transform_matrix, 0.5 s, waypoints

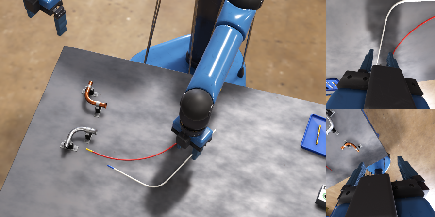R 575 -169 223, 0 0 -100, 0 -100 0, 94. L 595 325 71, 0 0 -100, -9 -100 0, 41. Base. Camera 1212 608 1368, -45 -27 -85, -58 81 4
right matrix: 1.000 0.000 -0.001 0.575 0.000 -1.000 0.000 -0.169 -0.001 0.000 -1.000 0.223; gripper: 0.094
left matrix: 0.996 -0.094 0.001 0.595 -0.094 -0.996 0.005 0.325 0.000 -0.005 -1.000 0.071; gripper: 0.041
base: 0.000 0.000 0.000

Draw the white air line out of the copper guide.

right matrix: 1.000 0.000 0.000 0.575 0.000 -1.000 0.000 -0.169 0.000 0.000 -1.000 0.223
left matrix: 0.996 -0.093 -0.003 0.595 -0.093 -0.996 0.004 0.325 -0.003 -0.003 -1.000 0.114; gripper: 0.094
